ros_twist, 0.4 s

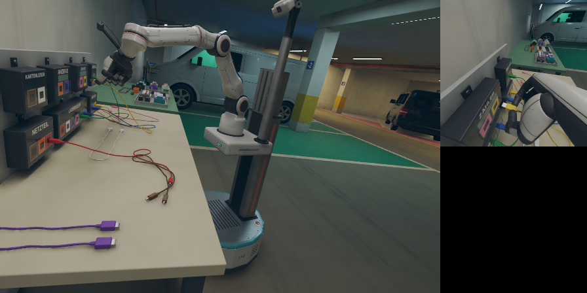R 777 3 1048, 52 -14 -84, -31 -95 -3, 2, tips 25 50 155, 26 82 156, 9 64 89, -14 62 79, -31 60 72. Base. Camera 827 1142 1210, -50 -81 -31, -86 47 18

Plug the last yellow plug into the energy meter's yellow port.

twist: {linear: {x: 0.020, y: -0.001, z: -0.011}, angular: {x: -0.03, y: 0.09, z: -0.02}}
gripper: {position: 0.000}
thumb: {thumb_x: 0.000, thumb_y: 0.000, thumb_z: 0.000}
index: {index_x: 0.000, index_y: 0.000, index_z: 0.000}
middle: {middle_x: 0.000, middle_y: 0.000, middle_z: 0.000}
ring: {ring_x: 0.000, ring_y: 0.000, ring_z: 0.000}
little: {little_x: 0.000, little_y: 0.000, little_z: 0.000}
cmd_vel: {linear: {x: 0.000, y: 0.000}, angular: {z: 0.000}}
